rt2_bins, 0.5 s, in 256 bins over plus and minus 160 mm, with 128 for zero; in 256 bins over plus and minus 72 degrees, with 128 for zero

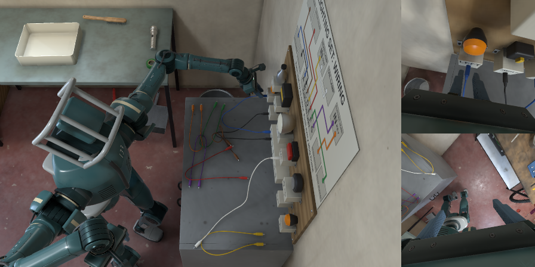R 323 -251 1340, 0 0 -100, 0 -100 0, 110. L 393 706 1028, 52 26 -81, 44 -90 0, 22. Base. Camera 671 -365 2421, -26 46 -85, 88 47 -1

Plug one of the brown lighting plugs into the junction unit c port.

0 128 128 128 128 128 128 0 110 42 146 128 128 88 198 128 128 128
